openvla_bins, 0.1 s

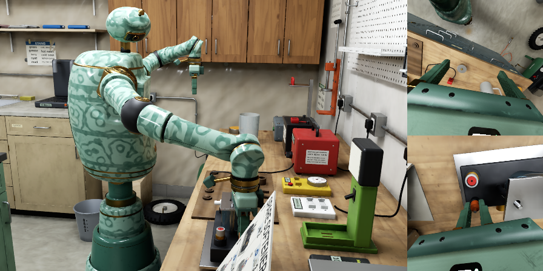R 97 243 937, 0 97 24, -4 -24 97, 19. L -45 -218 1833, -1 97 24, -4 -24 97, 110. Base. Camera 542, 1 -97 -24

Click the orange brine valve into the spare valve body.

128 125 127 128 128 128 23 128 128 128 128 128 128 255 128 128 128
